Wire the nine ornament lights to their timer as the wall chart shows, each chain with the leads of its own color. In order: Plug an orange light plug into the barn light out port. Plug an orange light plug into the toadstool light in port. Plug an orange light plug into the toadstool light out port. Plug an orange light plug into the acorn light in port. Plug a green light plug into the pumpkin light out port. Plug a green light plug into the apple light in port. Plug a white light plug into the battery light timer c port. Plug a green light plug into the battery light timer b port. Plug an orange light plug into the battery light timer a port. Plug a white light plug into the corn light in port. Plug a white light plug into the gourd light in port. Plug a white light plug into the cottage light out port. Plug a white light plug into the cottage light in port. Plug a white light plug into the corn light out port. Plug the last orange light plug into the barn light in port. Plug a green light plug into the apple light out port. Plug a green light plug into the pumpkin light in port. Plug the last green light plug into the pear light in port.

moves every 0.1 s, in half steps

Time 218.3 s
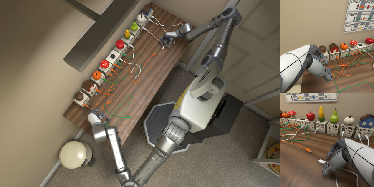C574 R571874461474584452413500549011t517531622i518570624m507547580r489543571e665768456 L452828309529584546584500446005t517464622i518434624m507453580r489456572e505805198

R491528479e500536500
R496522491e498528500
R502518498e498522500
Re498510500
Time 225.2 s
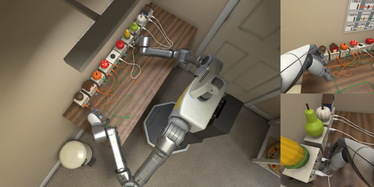C574 R509871466442581505554534577000t518539622i519561623m507548567r488547560e607846425 L452828309529584546584500446005t517464622i518434624m507453580r489456572e505804198

R495500505t501511495i501490495r500500501
R495500505t501514494i502488494m500500501
Rt502516493i503486492
R495498503t502518492i503484491
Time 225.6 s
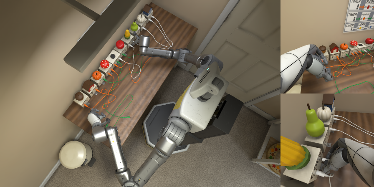C574 R509871466442581505554534577000t518540621i520561623m507548568r488547560e606846425 L452828309529584546584500446005t517464622i518434624m507453580r489456572e505804198

R495498503t503521491i504482490
R495498505t503522490i503480488
R495498505t503522490i503480488
R495498505t503522489
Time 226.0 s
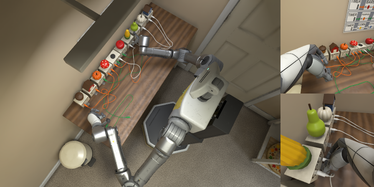C574 R508871466442581505554534577000t518540622i519561623m507548568r488547560e606846425 L452828309529584546584500446005t517464622i518434624m507453580r489456572e505804198

R495500505t503522489
R493500508t503522489
Rt503522490
R493498508t503522490
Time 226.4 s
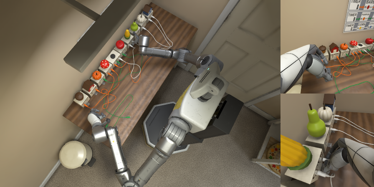C574 R508871467442581505554534577000t518540621i519561623m507548568r488547560e605846425 L452828309529584546584500446005t517464622i518434624m507453580r489456572e505804198

Rt503522490
R497500503t503522490
R504500499t503522490
R507500496t503522489
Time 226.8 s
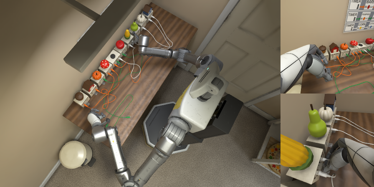C574 R507870467441581505554535577000t518540622i519561623m507548568r488547560e605846425 L452828309529584546584500446005t517464622i518434624m507453580r489456572e505804198

Rt503521490i504481489
Rt503520490i504482489
Rt502522489i504480488
Rt502522489
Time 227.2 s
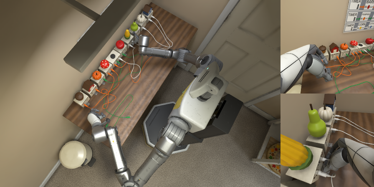C574 R507871467441581505554535577000t518540622i519561623m507548568r488547560e605846425 L452828309529584546584500446005t517464622i518434624m507453580r489456572e505804197

Rt503522489
Rt503522489
R502498502t503522489
R498498502t503522489
R497498505t502519491i503483491m500500499
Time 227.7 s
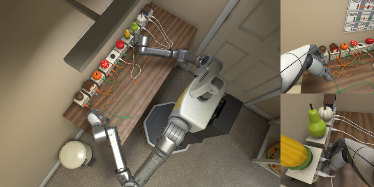C574 R507871467442581505554535577000t518540622i520561623m507548568r488547560e605846425 L452828309529584546584500446005t517464622i518434624m507453580r489456572e505804197

R495498505t502517492i502485492r500500499
R499500504t502519490i503483490
R500500502t503522489i504481489
R502500502t503522489i504480488
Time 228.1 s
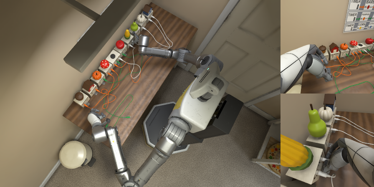C574 R507870467442581505554534577000t518540622i521561623m507548567r488547560e605846425 L452828309529584546584500446005t517464622i518434624m507453580r489456572e505804198

Rt503522489
Rt503522489
Rt503522489
Rt503520490i504482490
Rt501509496i502492496
Rt500499500i500500501
Ri500501500
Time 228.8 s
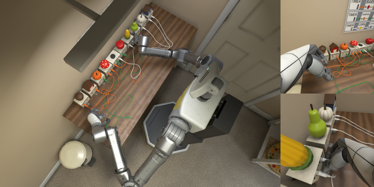C574 R507870467442581505554534577000t518539622i519561623m507548567r488547560e605846425 L452828309529584546584500446005t517464622i518434624m507453580r489456572e505804198

Rt500499500
Ri500501500
Rt500498500i500502500
Ri500503500
Ri499502500
Rm500499502r500499502
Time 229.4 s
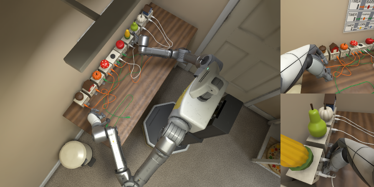C574 R507871467442581505554535577004t517536622i519564623m507548567r488547560e605846425 L452828309529584546584500446005t517464622i518434624m507453580r489456572e505804198

Ri500501500m500499506r501497506
R504490499m500500508r501497507
R507478496m500500507r501498507
R509474496502494500500m500500506r500499505e509492512
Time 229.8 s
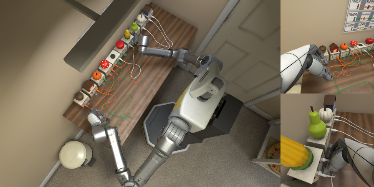C574 R507869467442581505554534577004t517536622i519565623m507548575r489544567e605846425 L452828309529584546584500446005t517464622i518434624m507453580r489456572e505804197

R511480495502486500500m500499504r500500504
R515486495502476500500m500500502
R516488497502466500500m500500502
R514488497502460500500
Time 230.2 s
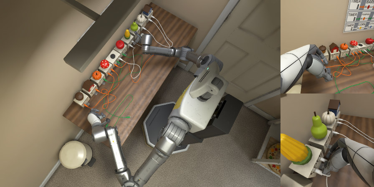C574 R510866465442581497541533585004t517536622i519565623m507547579r489544571e611844429 L452828309529584546584500446005t517464622i518434624m507453580r489456572e505804197

R514488497502460500500
R515488495502460500500e545480529
R515488495502460502500e546476531
R515488495502460502500
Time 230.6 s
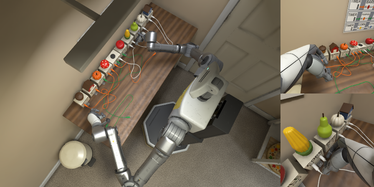C574 R512863464445582482515531594004t517536622i519565623m507547580r489544571e620840435 L452828309529584546584500446005t517464622i518434624m507453580r489456572e505804198

R515490495502460500500
R513488493502460502500
R513490495502460502500
R513490495502460502500
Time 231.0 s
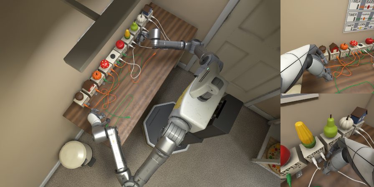C574 R514862462451582470491529595004t517536622i519565623m507547580r489544571e628835439 L452828309529584546584500446005t517464622i518434624m507453580r489456572e505804198

R513490493502460502500
R515490493502460502500
R515490493502460502500
R513490493502460502500
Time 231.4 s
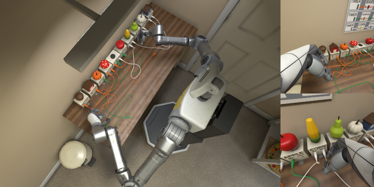C574 R517860460462583460464527589004t517536622i519565623m507547580r489544571e634829444 L452828309529584546584500446005t517464622i518434624m507453580r489456572e505804198

R513490493503460503500e518460527
R513492493501460504500
R513492493500460502500
R513492493502460502500
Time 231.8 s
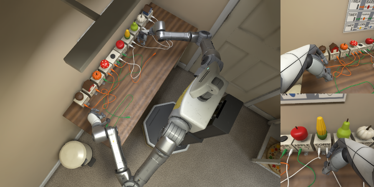C574 R520859458473583451439524575004t517536622i519565623m507547580r489544571e638821449 L452828309529584546584500446005t517464622i518434624m507453580r489456572e505804198

R512492491503460503500
R514492489501460504500
R514492491500460502500
R512494491500460502500
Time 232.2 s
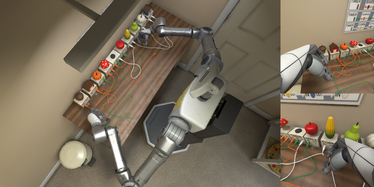C574 R524858456489584447417522552004t517536622i519565623m507547580r489544571e638815453 L452828309529584546584500446005t517464622i518434624m507453580r489456572e505804198

R512494489501460504500
R512494489501460504500
R512494489500460502500
R512494489500462502500
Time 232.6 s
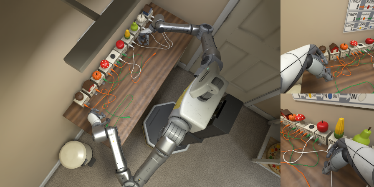C574 R526857453503584446405519526004t517536622i519565623m507547580r489544571e636811456 L452828309529584546584500446005t517464622i518434624m507453580r489456572e505804198

R514494489500462502500
R514494489498460502500
R512496489498460502500
R512496487499460504500
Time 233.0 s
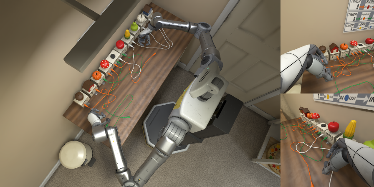C574 R529856451516584448402517498004t517536622i519565623m507547580r489544571e631809457 L452828309529584546584500446005t517464622i518434624m507453580r489456572e505804198

R513496487498460502500
R513496487498460502500
R513498487500460502500
R512498487498460502500
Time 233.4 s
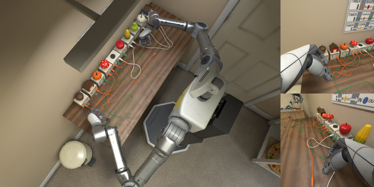C574 R532856449527584453405515473004t517536622i519565623m507547580r489544571e625809457 L452828309529584546584500446005t517464622i518434624m507453580r489456572e505804198

R513498487498460502500
R513498485498460502500
R513500485498460500500
R513500487498460500500
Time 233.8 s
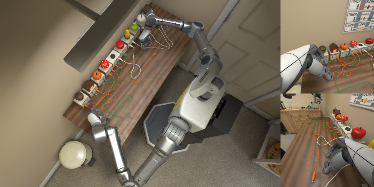C574 R535856447539585463419513443004t517536622i519565623m507547580r489544571e619809457 L452828309529584546584500446005t517464622i518434624m507453580r489456572e505804198

R513500487498460500500
R513500487498460502500
R515502484498460500500
R515502484498460500500
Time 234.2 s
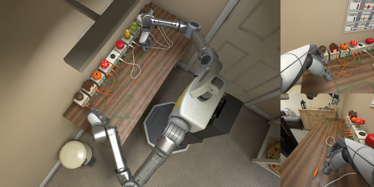C574 R538857444547585475438511422004t517536622i519565623m507547580r489544571e612809457 L452828309529584546584500446005t517464622i518434624m507453580r489456572e505804197

R513502487496460501500e466482503
R513504485496460501500e467474507
R513504487498462500500e467470509
R515504486498462500500e467468509
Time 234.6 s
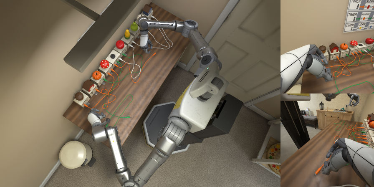C574 R541858442552585487463509407004t517536622i519565623m507547580r489544571e606805458 L452828309529584546584500446005t517464622i518434624m507453580r489456572e505804197

R516504488498460500500e467460509
R514506489496460501500e462462506
R513508487496460499500e462462504
R513510487498462498500e463476500
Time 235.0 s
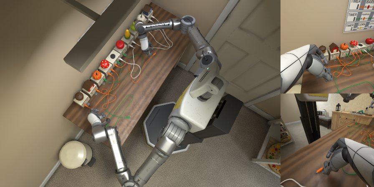C574 R544859440553584501492506401004t517536622i519565623m507547580r489544571e600797460 L452828309529584546584500446005t517464622i518434624m507453580r489456572e505804197

R512510489498462500500e463480498
R510512492496460501500e458474497
R510514492498460498500e458466497
R511514494498460498500e458470495
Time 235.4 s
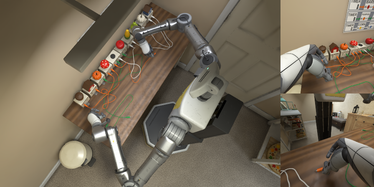C574 R546862439552584515521504402004t517536622i519565623m507547580r489544571e592791460 L452828309529584546584500446005t517464622i518434624m507453580r489456572e505804197

R509514496498460498500e457482491
R505516497498460498500e459484489
R503516497498462498500e456486487
R502516500498462498500e458484487
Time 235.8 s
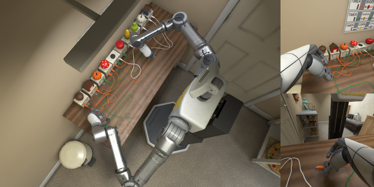C574 R547866439547584526545502411004t517536622i519565623m507547580r489544571e584787458 L452828309529584546584500446005t517464622i518434624m507453580r489456572e505804197

R502516502498460498500e460486486
R503514503500466498500e460482486
R501514504500474498500e468492486
R499510504500484500500e484500491
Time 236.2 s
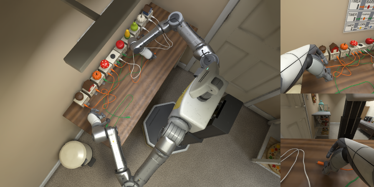C574 R547869440540584537568500426004t517536622i519565623m507547580r489544571e577783455 L452828309529584546584500446005t517464622i518434624m507453580r489456572e505804197

hold
hold
hold
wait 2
R504498499
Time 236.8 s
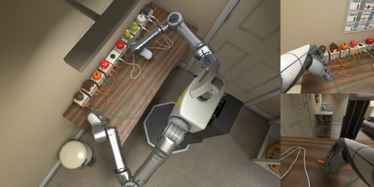C574 R546870440539584538570500428004t517536622i519565623m507547580r489544571e577784455 L452828309529584546584500446005t517464622i518434624m507453580r489456572e505804197

hold
hold
R517512511500502500500t499498500i499502500
R529526520500504500500t499495500i499505500
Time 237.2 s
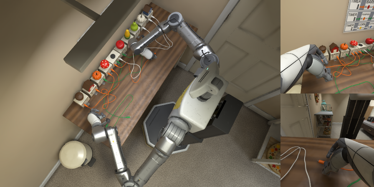C574 R547871441539584538569500428005t517536622i519566623m507547580r489544571e578784455 L452828309529584546584500446005t517464622i518434624m507453580r489456572e505804197

R529532520
R517530513
R508524507
R504516501
